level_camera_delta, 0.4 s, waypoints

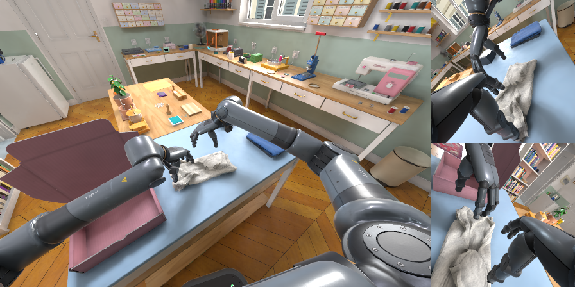R -48 460 489, -1 100 0, -99 -1 10, 85, tips 17 -4 124, 28 98 125, 6 97 125, -17 97 122. L -132 469 353, 3 100 0, -40 1 -92, 87, tips 17 4 124, 28 -100 125, 6 -99 125, -17 -98 121. Base. Head -14 43. Camera 578, 0 68 73, 100 0 0

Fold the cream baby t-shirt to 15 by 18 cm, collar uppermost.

R542509498500531501503t500498500i500501500m500501500r500502500 L488503528495473502509t500506499i501496499m500494499r500495500 B500500500 E501500
